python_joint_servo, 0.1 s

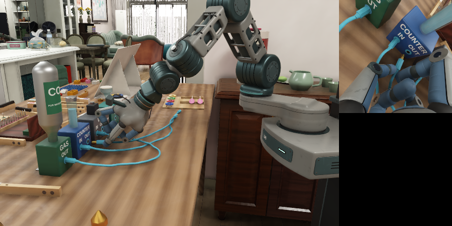R joints 49 -79 33 108 30 8 125, 673 -24 40, 61 -21 -76, -31 -95 1, 3, tips 0 -11 158, 21 0 125, 0 11 159, 23 0 99. Torso joints 519. Base. Camera 616 820 380, -14 -95 -29, -99 15 0
arm.servo_j([0.853, -1.379, 0.576, 1.885, 0.519, 0.148, 2.190])
arm.gripper.move(0.003)
arm.move_thumb(0.000, -0.011, 0.158)
arm.move_index(0.021, 0.000, 0.125)
arm.move_middle(0.000, 0.011, 0.159)
arm.move_ring(0.023, 0.000, 0.099)
torso.move(0.519)
base.move(0.000, 0.000, 0.000)

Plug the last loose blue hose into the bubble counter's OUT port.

arm.servo_j([0.812, -1.364, 0.601, 1.851, 0.571, 0.195, 2.256])
arm.gripper.move(0.000)
arm.move_thumb(0.000, -0.004, 0.156)
arm.move_middle(0.000, -0.002, 0.152)
arm.move_ring(0.024, 0.000, 0.098)
